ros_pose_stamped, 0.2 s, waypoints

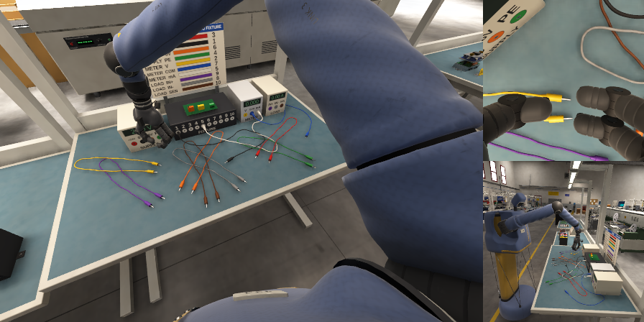R 792 175 99, -4 6 -100, -51 -86 -4, 22, tips 0 -23 159, 15 22 160, -15 22 160. Base. Head -15 48. Camera 134 -22 644, 64 -17 -75, -26 -97 0
pose: {position: {x: 0.7923, y: 0.1747, z: 0.0986}, orientation: {x: -0.963, y: 0.265, z: 0.027, w: 0.026}}
gripper: {position: 0.0219}
thumb: {thumb_x: 0.0000, thumb_y: -0.0229, thumb_z: 0.1586}
index: {index_x: 0.0152, index_y: 0.0216, index_z: 0.1600}
middle: {middle_x: -0.0152, middle_y: 0.0215, middle_z: 0.1596}
base: {forward: 0.0000, left: 0.0000, turn_left: 0.000}
head: {pan: -0.260, tilt: 0.837}

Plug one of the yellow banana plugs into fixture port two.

pose: {position: {x: 0.7869, y: 0.1930, z: 0.0994}, orientation: {x: -0.996, y: 0.081, z: 0.032, w: 0.025}}
gripper: {position: 0.0222}
thumb: {thumb_x: 0.0000, thumb_y: -0.0226, thumb_z: 0.1586}
index: {index_x: 0.0152, index_y: 0.0218, index_z: 0.1604}
middle: {middle_x: -0.0152, middle_y: 0.0222, middle_z: 0.1598}
base: {forward: 0.0001, left: 0.0001, turn_left: 0.000}
